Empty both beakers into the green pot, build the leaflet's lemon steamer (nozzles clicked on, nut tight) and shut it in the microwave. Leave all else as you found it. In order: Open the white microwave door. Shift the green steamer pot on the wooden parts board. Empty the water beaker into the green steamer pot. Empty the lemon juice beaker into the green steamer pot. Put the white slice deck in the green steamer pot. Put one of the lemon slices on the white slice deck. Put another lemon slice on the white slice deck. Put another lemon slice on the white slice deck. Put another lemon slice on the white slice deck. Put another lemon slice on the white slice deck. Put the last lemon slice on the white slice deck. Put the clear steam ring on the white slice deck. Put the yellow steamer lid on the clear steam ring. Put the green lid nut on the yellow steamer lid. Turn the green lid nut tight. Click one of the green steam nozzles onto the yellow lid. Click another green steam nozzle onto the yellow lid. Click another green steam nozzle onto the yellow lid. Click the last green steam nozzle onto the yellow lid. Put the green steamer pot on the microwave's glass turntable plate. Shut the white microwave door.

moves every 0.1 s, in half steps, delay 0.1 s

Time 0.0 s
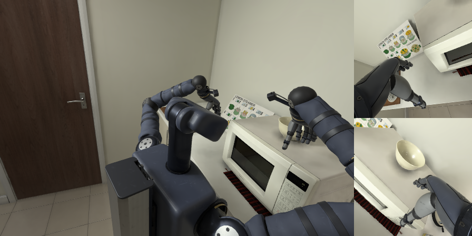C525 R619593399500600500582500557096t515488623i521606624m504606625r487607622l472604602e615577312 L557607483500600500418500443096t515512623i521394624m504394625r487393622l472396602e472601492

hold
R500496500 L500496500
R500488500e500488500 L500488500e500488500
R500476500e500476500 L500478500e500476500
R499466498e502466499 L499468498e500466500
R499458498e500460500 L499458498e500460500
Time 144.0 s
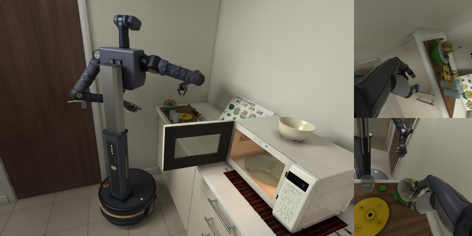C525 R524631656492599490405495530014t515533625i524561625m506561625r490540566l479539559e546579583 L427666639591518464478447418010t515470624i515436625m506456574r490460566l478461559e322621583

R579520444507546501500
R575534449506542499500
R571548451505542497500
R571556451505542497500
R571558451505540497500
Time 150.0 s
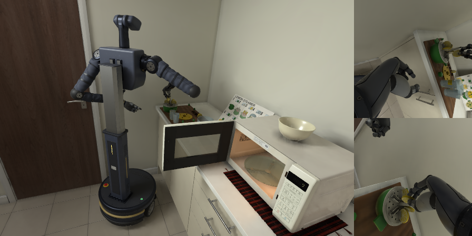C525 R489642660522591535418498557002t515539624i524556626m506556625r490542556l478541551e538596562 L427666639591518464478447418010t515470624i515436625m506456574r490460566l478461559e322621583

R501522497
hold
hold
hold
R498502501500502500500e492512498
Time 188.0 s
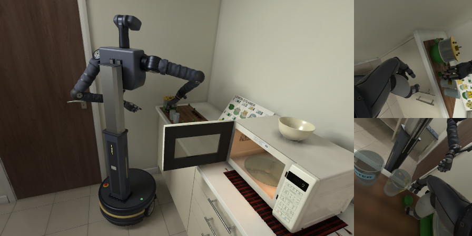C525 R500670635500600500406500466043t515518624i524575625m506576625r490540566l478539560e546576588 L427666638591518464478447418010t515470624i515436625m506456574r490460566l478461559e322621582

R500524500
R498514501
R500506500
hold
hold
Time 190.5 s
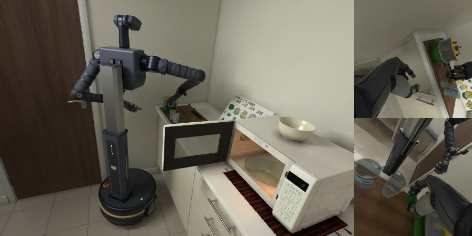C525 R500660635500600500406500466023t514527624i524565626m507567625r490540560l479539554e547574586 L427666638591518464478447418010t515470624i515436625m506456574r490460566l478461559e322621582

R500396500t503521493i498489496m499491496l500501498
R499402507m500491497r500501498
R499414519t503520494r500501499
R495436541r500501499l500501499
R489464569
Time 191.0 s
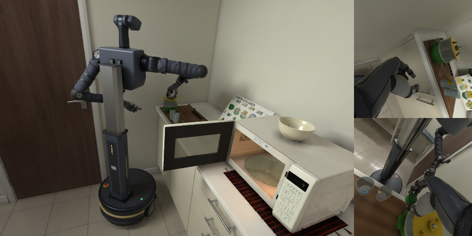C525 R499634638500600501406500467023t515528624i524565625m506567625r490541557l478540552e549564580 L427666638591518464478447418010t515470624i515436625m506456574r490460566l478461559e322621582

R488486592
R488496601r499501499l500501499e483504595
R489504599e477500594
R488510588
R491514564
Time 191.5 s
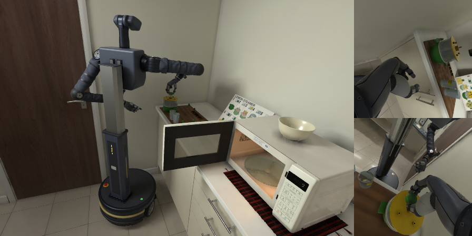C525 R497632663499600499406499466023t515528624i524565625m506567625r490542556l478542551e545565601 L427666639591518464478447418010t515470624i515436625m506456574r490460566l478461559e322621582

R496518534
R499516514
hold
hold
hold
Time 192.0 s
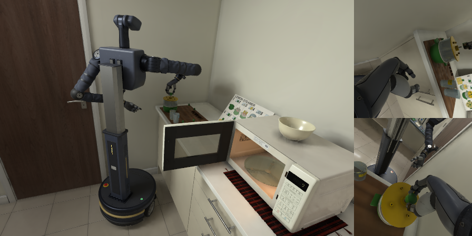C525 R496635670500600500406499466023t515528624i524565625m506567625r490542556l478542551e542567611 L427666638591518464478447418010t515470624i515436625m506456574r490460566l478461559e322621582

hold
R500502500
R502504499
R502508499
R502510499499500498500
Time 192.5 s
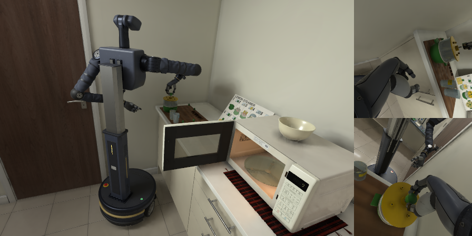C525 R496636670500600500406500466023t515528624i524565625m506567625r490542556l478542551e542568610 L427666638591518464478447418010t515470624i515436625m506456574r490460566l478461559e322621582

R500512500
R500510500
R500508500
hold
hold
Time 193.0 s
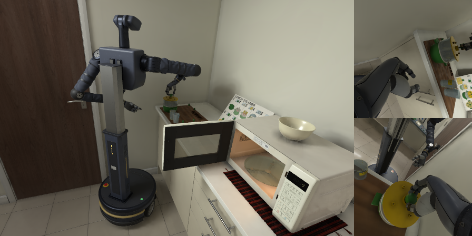C525 R496638670500600499406500466023t515528624i524565625m506566625r490542556l478542551e541568611 L427666639591518464478447418010t515470624i515436625m506456574r490460566l478461559e322621582

R500504500500522500500t503524492i498487496m499489496r500501500
R500504500500544500500t505534486i497482494m499484493
R501502497502566499500t505535485i497481494e522494443
R502502499502584499500t505536484i497480493m499483493
R502504499500590500500
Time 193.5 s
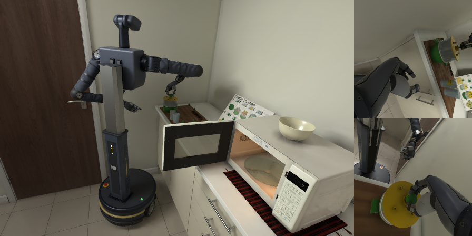C525 R496638670501600500400501503021t515528624i524564625m506566624r490543556l478542551e544568604 L427666638591518464478447418010t515470624i515436625m506456574r490460566l478461559e322621582

R502504499500590500500e518478436
R500502500500584500500
R500502500500576500500
R502504499500570500500
R502504499500566500500e503508471
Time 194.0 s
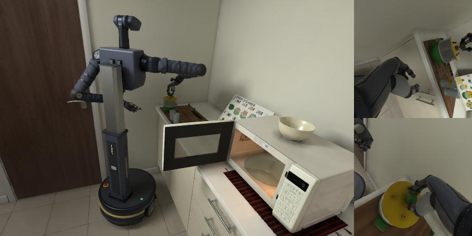C525 R496638670500600499435501576021t515529624i525564625m505566624r490543556l478542551e548563587 L427666638591518464478447418010t515470624i515436625m506456574r490460566l478461559e322621582

R502504499500566500500
R502504499499568498500
R502504499499572498500
R503504501501578497500
R503504501501584497500
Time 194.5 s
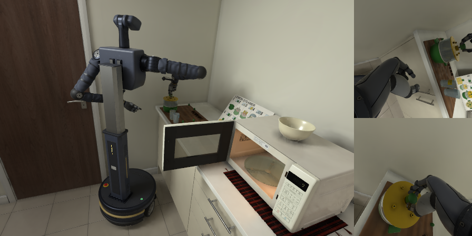C525 R496638670500600499487501599021t515529624i525564625m505566624r490543556l478542551e548567585 L427666638591518464478447418010t515470624i515436625m506456574r490460566l478461559e322621582

R503504501499588498500
R503504501500592500500e479538568
R503504501499594498500
R502504499497592499500e466532586
R502504499497590499500
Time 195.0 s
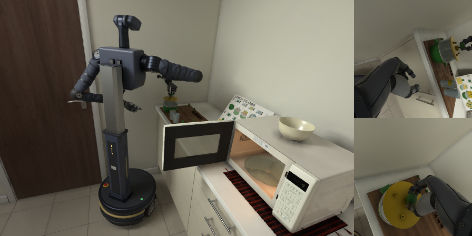C525 R495638670499600500571501571021t515529624i525564625m505566624r490543556l478542551e542578603 L427666638591518464478447418010t515470624i515436625m506456574r490460566l478461559e322621582

R502502499496578497500e464528569
R502502499496558497500
R501502497497534499500
hold
hold
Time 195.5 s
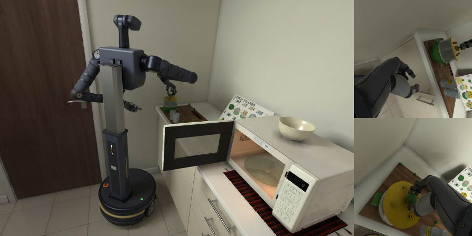C525 R496638670499600500594501533021t515529624i525564625m505566625r490543556l478542551e536583613 L427666639591518464478447418010t515470624i515436625m506456574r490460566l478461559e322621582

Rt504529488i496484494m500486494
Rt501512497i498494498m500495498
R502502499t500499500i500501500m500501500
Rt500498500i501502500m500502500
Rt500498500i501503500m500503500
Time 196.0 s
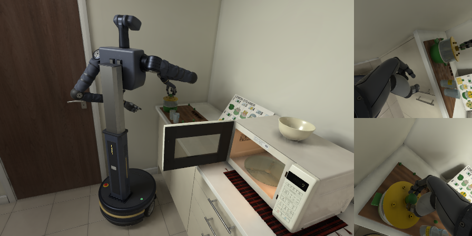C525 R496638670500600500594501533025t515526624i524565625m505567625r490543556l478542551e536583614 L427666639591518464478447418010t515470624i515436625m506456574r490460566l478461559e322621582

Rt500497500i501504500m500504500
Rt500491500i500509500m500508501r500499502l500499501
Rt500491500i499507500m501505501r500498506l501498505
Rt500495500r500499504l501498504
Rt501500500r500497504l501498506
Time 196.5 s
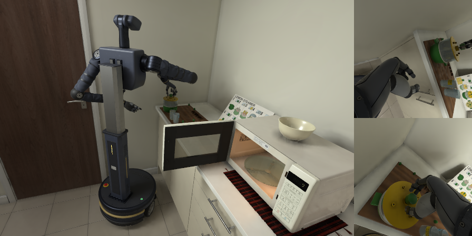C525 R496638670499600499594501533042t515517624i524574625m506574626r490541560l478540554e536584614 L427666638591518464478447418010t515470624i515436625m506456574r490460566l478461559e322621582

R500500500500498500500t500502500r500498504
R500500500500482500500l500499504
R502498499502462499500
R502496499502440499500m500501500r500501502e531466456
R501496497500422500500
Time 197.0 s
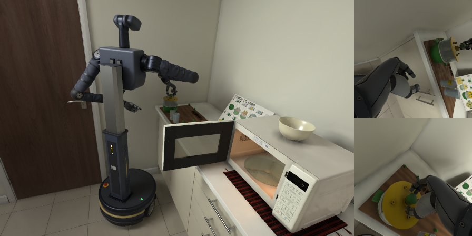C525 R496638670500600500582500557041t515519624i524574625m506574626r490539565l478539559e540580608 L427666639591518464478447418010t515470624i515436625m506456574r490460566l478461559e322621582

R501498497500414500500
R499500498501412502500
R500500500501412502500
R500498500501412502500e518460436
R500500500501414502500
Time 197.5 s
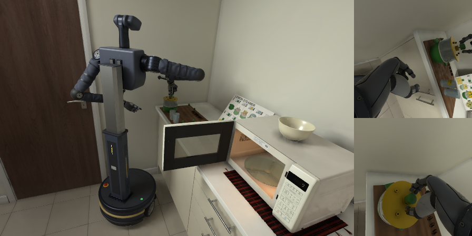C525 R496638670501600499523501597041t515519624i524574625m506575626r490540566l478539559e546573592 L427666638591518464478447418010t515470624i515436625m506456574r490460566l478461559e322621582

R500500500501420502500
R500500500499426503500
R501498502499432503500
R502498504501436502500
R502498504501440502500
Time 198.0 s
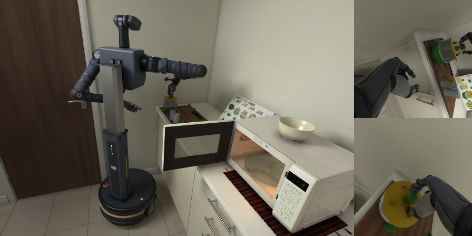C525 R496638669501600499454501589041t515519624i524574625m506575626r490540566l478539559e548564585 L427666638591518464478447418010t515470624i515436625m506456574r490460566l478461559e322621582

R501500502501438502500
R500500500500436500500
R499500498500430500500
R497500499501422502500e490512549
R498500501499416503500
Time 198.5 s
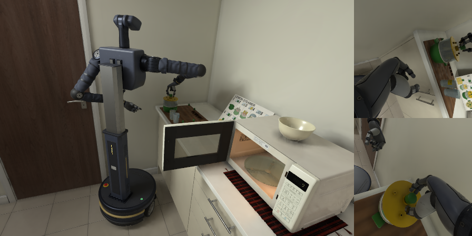C525 R496638669501600499411501546041t515519624i524574625m506575626r490540566l478539559e548565591 L427666638591518464478447418010t515470624i515436625m506456574r490460566l478461559e322621582

R499498503500412500500
R498500501500410500500
R500500500500410500500e472502576
R500500500500412500500
R500500500499412498500
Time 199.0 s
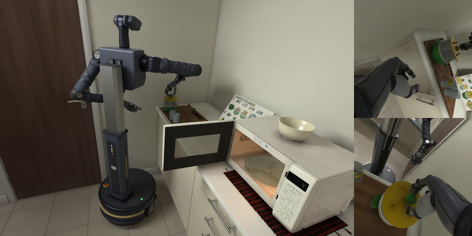C525 R496638670499600500406500466041t515519624i524574625m506575626r490540566l478539559e542568609 L427666639591518464478447418010t515470624i515436625m506456574r490460566l478461559e322621582

R500502500499412498500
R500502500499414498500e461494564
R500500500499426498500
R500500500501444497500
R502500499501470497500
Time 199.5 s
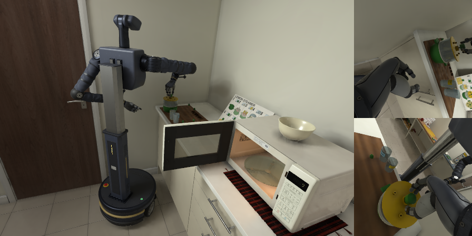C525 R496638670500600500458500409041t515519624i524574625m506575626r490540566l478539559e533567626 L427666639591518464478447418010t515470624i515436625m506456574r490460566l478461559e322621583

R502500499500490500500
hold
hold
Rt500503500i500497500m500496500
Rt500505500i500495500m500494500
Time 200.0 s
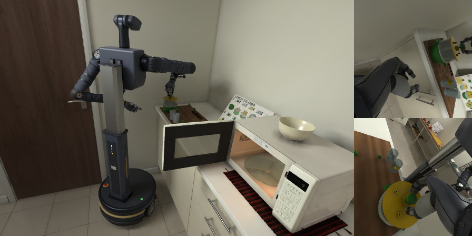C525 R496638670499600500462499408041t515519624i524574625m506575626r490540566l478539559e532567627 L427666638591518464478447418010t515470624i515436625m506456574r490460566l478461559e322621583

hold
Rt500504500i500495500m500494500
Rt500504500i500495500m500494500
Rt500504500i500495500m500494500
Rt500499500i500495500m500497500
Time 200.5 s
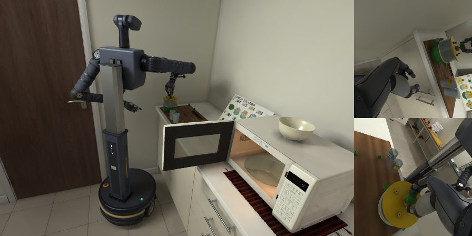C525 R496638670500600500462500408027t515525624i524567625m506566626r490540566l478539559e532567627 L427666638591518464478447418010t515470624i515436625m506456574r490460566l478461559e322621583

Rt500501500i499500500
Rt501514497i499495499m500493497r500500499l501501499
Rt503529491i498489496m500487494r500500497l501501498
R500500500500502500500t504539484i498482494m499481491l501501497
R500500500500518500500t504537484i497483493r500500497
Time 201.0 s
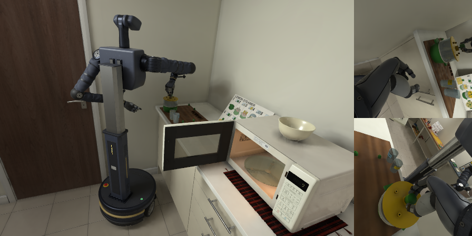C525 R496638670500600500462500408023t515527624i524564625m506565626r490540564l479539558e532567627 L427666639591518464478447418010t515470624i515436625m506456574r490460566l478461559e322621583

R500500500500538500500t503531488i497485495m500483493r500500497l501500498
R500502500500560500500t502526491i498487496m501485494l500500498e524500464
R499502498500578500500r500500497l500500498
R502502499499586498500t503528490m499484493l500500498
R502504499500588500500t504532487i497485495m499482492r500501497l500501498e535502434
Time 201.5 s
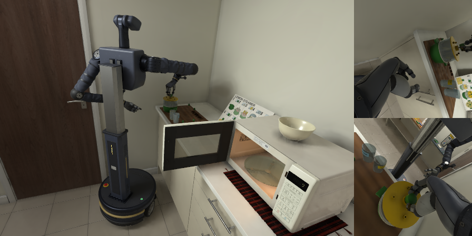C525 R496638670500600500422500438022t514527624i525563625m507565626r490540560l479540554e537568620 L427666638591518464478447418010t515470624i515436625m506456574r490460566l478461559e322621582

R502504499502588499500t505535485i497484494m498480491l500501498
R502504499502588499500t505537484i497483493r500501498l500501498
R502504499500590500500m499479490r500501498e528492424
R500502500500590500500t505536484l500501499
R503504501502586499500
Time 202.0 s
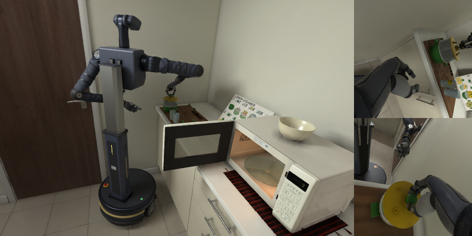C525 R496638670500600499401500516021t514528624i525563625m506565626r490541557l478541552e545567601 L427666638591518464478447418010t515470624i515436625m506456574r490460566l478461559e322621583

R502504499502582499500i496484494r499502499e513480448
R502504499500576500500
R502504499500568500500
R502504499500562500500t507537484
R502504499500560500500
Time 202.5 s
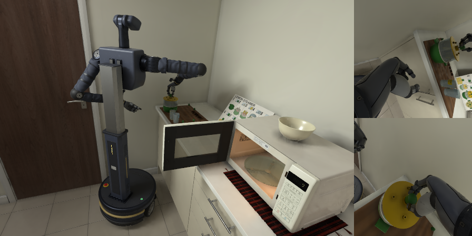C525 R496638670500600499440500580022t514527624i525563625m508565626r489543556l478542551e548562587 L427666638591518464478447418010t515470624i515436625m506456574r490460566l478461559e322621583

R501504497499560498500
R501504497499562498500
R502504499499568498500
R502504499501576497500
R502504499501582497500
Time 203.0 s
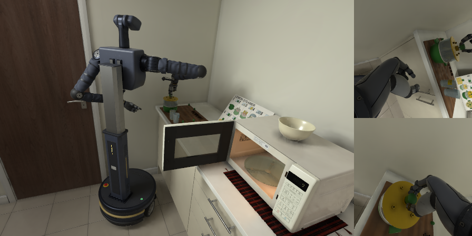C525 R496639670499600499490501599022t515528624i525563625m508565626r489543556l478542551e548566586 L427666638591518464478447418010t515470624i515436625m506456574r490460566l478461559e322621582

R502504499499586498500e488530554
R500504500499588498500
R500504500499588498500
R502504499499590498500e466536581
R502502499499588498500t507537483
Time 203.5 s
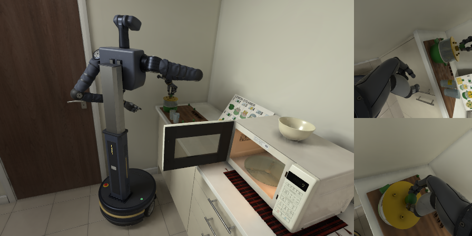C525 R496639670499600500565500576022t515527624i525563625m508565625r489543556l478542551e544575600 L427666638591518464478447418010t515470624i515436625m506456574r490460566l478461559e322621582

R500502500498574496500
R500502500497556499500
R500502500497534499500
hold
R501502497499502498500
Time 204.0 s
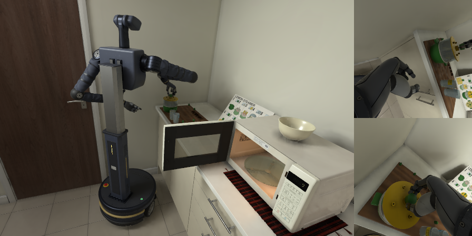C525 R496639670500600500594500533022t516527624i525563625m508565625r489543556l478542551e537582614 L427666638591518464478447418010t515470624i515436625m506456574r490460566l478461559e322621582

hold
Rt504532487i497485495m497482492
R500502500t501514496i499494498m499492497
Rt499499500i500501500m501500500
Rt499498500i500502500m501502500
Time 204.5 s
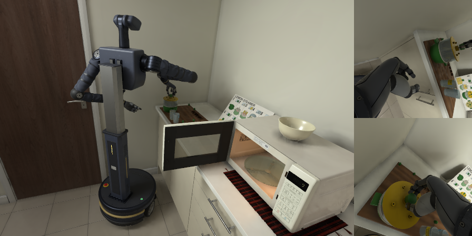C525 R496639670500600500594500533024t517526624i525565625m507565626r489543556l478542551e536583614 L427666638591518464478447418010t515470624i515436625m506456574r490460566l478461559e322621582

Rt500497500i500503500m501503500
Rt500497500i500503500m501504500
Rt499492500i500509500m500510500r500498504l501498502
Rt499494500i499507500m499507500r500499504l500499502
Rt499496500r500498507l501498505
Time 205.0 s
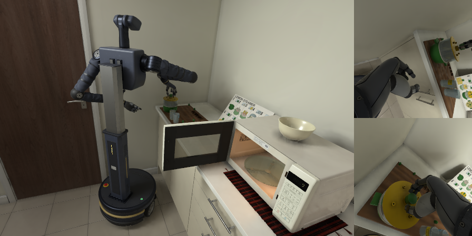C525 R496639670500600500594500533037t516520624i525572625m508573626r490542558l478541552e536583614 L427666639591518464478447418010t515470624i515436625m506456574r490460566l478461559e322621582

Rt499500500m499500500l500500504
Rr500500504l501499503
R500498500500484500500r500500502l500500502
R500498500500464500500r500500502e519480476
R502498499501442502500l500500502
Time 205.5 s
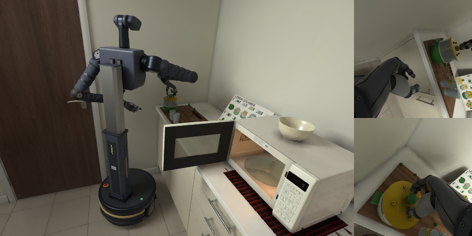C525 R496639670500600499591500541041t515519624i524574625m507575626r490541564l478540557e537582613 L427666639591518464478447418010t515470624i515436625m506456574r490460566l478461559e322621582

R502498499501424502500r500500502
R501498497500414500500e537460426
R499498498500412500500l501500501
R500498500501412502500
R500500500501412502500
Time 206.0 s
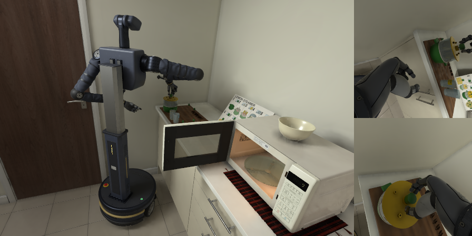C525 R496639670501600499540501592041t515519624i524574625m507575626r490541566l478539559e545573597 L427666638591518464478447418010t515470624i515436625m506456574r490460566l478461559e322621583

R500500500501414502500e513464448
R500498500501418502500r500499500
R501498502501424502500
R501500502501432502500
R501498502501436502500
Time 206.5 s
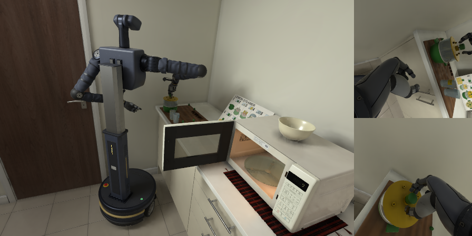C525 R496639669501600499461501592041t515519624i524574625m507575626r490540566l479539559e548563586 L427666638591518464478447418010t515470624i515436625m506456574r490460566l478461559e322621583

R501498502501440502500
R501500502501440502500
R500500500498436501500
R500500500500430500500
R498500501501422502500
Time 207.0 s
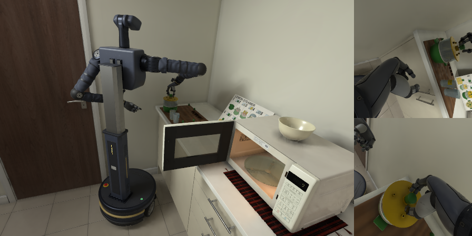C525 R496638670501600499420501560041t515519624i524574625m507575626r490540566l479539559e548562590 L427666638591518464478447418010t515470624i515436625m506456574r490460566l478461559e322621583

R498500501501416502500e487514557
R498500501500412500500
R500498500500412500500
R500500500500412500500e471506574
R500500500499410498500
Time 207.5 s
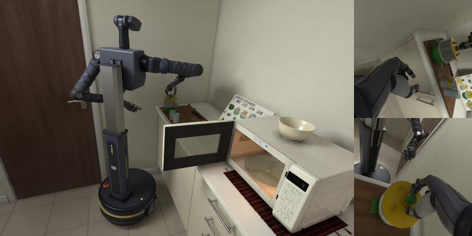C525 R496638670499600500403499476041t515519624i524574625m507575626r490540566l479539559e543567608 L427666639591518464478447418010t515470624i515436625m506456574r490460566l478461559e322621582

R500500500499410498500
R500502500499412498500e463498567
R500502500499414498500
R500500500499426498500
R500500500499442498500
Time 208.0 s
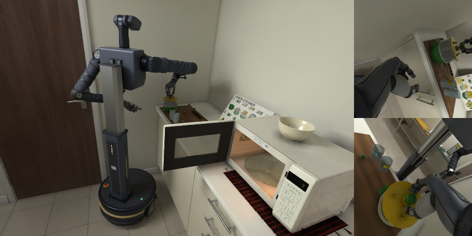C525 R496638670499600500443499418041t515519624i524574625m507575626r490540566l479539559e535567623 L427666639591518464478447418010t515470624i515436625m506456574r490460566l478461559e322621582

R502500499501466497500
hold
hold
R500500500500500500500
hold
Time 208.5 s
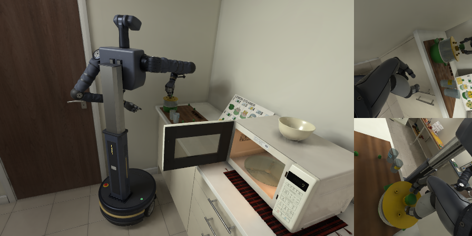C525 R496638670500600500462500408041t515519624i524574625m507575626r490540566l479539559e532567627 L427666638591518464478447418010t515470624i515436625m506456574r490460566l478461559e322621582

Rt500503500i500498500m499497499
Rt500505500i500496500m499494499
Ri500496500
Rt500504500i500496500m500496500
Rt500504500i500496500m500496500
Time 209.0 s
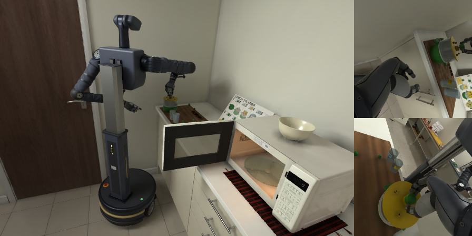C525 R496638670500600500462500408032t515523624i524570625m506569625r490540566l479539559e532567627 L427666638591518464478447418010t515470624i515436625m506456574r490460566l478461559e322621582

Rt500504500i500496500m500496500
R500500500t500499500i500496500m500496500
Ri500496500m500499500
Ri500496500m500501500
Rt500506499i499499499m500498499
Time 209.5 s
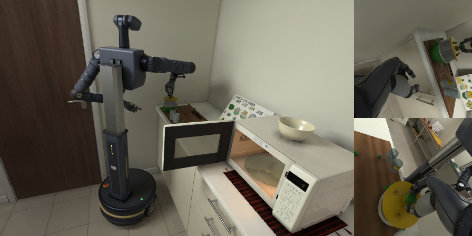C525 R496638670500600500462500408028t515523625i524565625m506566625r490540566l479539559e532567627 L427666638591518464478447418010t515470624i515436625m506456574r490460566l478461559e322621582

Rt501520495i498493498m500492497r500501498l500500498
Rt502526492i498490496m500488495r500500497
R500500500500502500500i499488497l501500497
R500500500500516500500t502525492i499487496m499487495r500500497e504496495
R500502500500536500500t502526491i498487496r500500497l501501498
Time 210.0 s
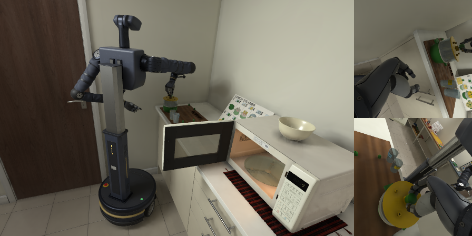C525 R496639670500600500460500408023t515527624i524564625m507565624r490540564l479539557e532567627 L427666639591518464478447418010t515470624i515436625m506456574r490460566l478461559e322621582

R500502500500558500500l500500498
R500504500500578500500t503529489i497487495m500486494r500500497l500500498e531506452
R500504500500586500500t504532487i498485494m500484493l500500498
R500504500500588500500t505535486i498483494m500482493r500501497l500501498e537498433
R500504500502590499500m499482492r500501497l500501498
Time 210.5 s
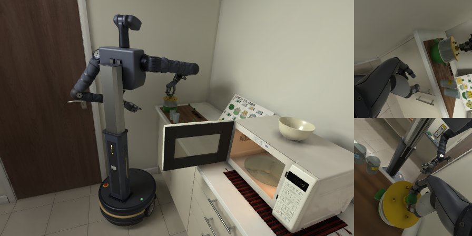C525 R496639670500600499413500450022t514527624i524564625m506565624r490540560l479540554e538567618 L427666638591518464478447418010t515470624i515436625m506456574r490460566l478461559e322621583

R502504499502590499500l500501498
R502504499501590502500e529488426
R502504499501590502500r500501499l500501499
R503504501500586500500
R502504499500582500500
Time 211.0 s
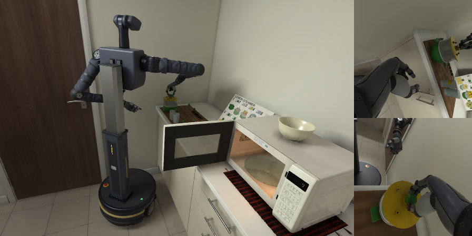C525 R496639670500600499405500531022t514527624i524563625m506565625r490541557l478542551e546565598 L427666638591518464478447418010t515470624i515436625m506456574r490460566l478461559e322621582

R502504499501576497500r500501499
R502504499501570497500
R502504499500562500500
R502504499500556500500
R502504499500558500500
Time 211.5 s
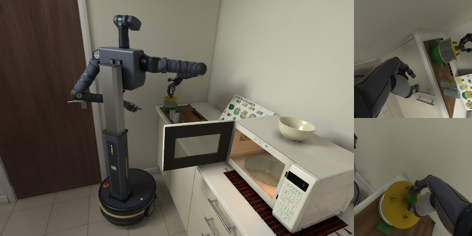C525 R496639670500600499444501583022t514527624i524563625m506565625r490542556l478542551e548561588 L427666638591518464478447418010t515470624i515436625m506456574r490460566l478461559e322621582

R502504499500560500500
R501504497499566498500
R502504499499574498500e494524519
R503504501501582497500
R502504499501586497500
